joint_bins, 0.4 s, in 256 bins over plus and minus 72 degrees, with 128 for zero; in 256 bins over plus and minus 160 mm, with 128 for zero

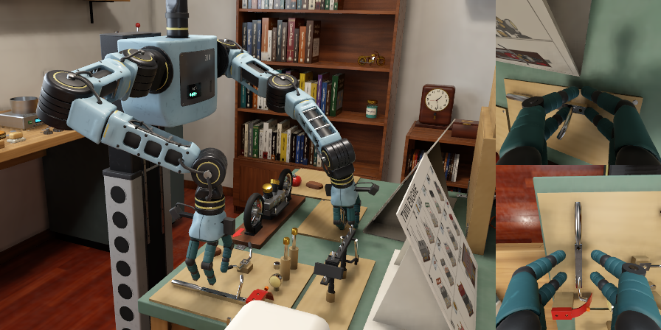R joints 65 87 -90 108 80 -68 -67, 375 -442 864, 0 0 -100, 1 100 0, 35, tips 19 -25 131, 19 26 131, -19 26 131, -19 -26 131. L joints 73 -15 -112 29 -101 76 -38, 562 18 828, 14 32 -94, 4 -95 -31, 2, tips 19 11 127, 19 -7 126, -19 -20 131, -19 17 130. Torso joints 739. Base. Camera 803 -1242 1370, -38 88 -29, 91 40 2

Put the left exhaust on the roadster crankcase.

128 129 128 128 128 128 128 78 128 128 128 128 128 128 128 128 128 128 128 128 140 142 129 170 127 135 151 2 128 128 128 128 128 128 128 128 128 128 128 128 128 128 128 128
